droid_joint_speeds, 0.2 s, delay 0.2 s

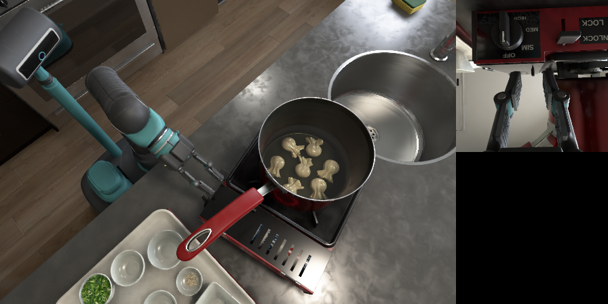R joints 97 -5 66 17 65 -18, 57 -512 1020, 17 -81 -56, 98 20 0, 28. Torso joints 56. Camera -47 -698 1644, 27 31 -91, 70 -71 -3

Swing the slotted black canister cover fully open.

[-0.03, -0.05, 0.49, 0.54, -1.01, -0.47, 0.71, 0.000]
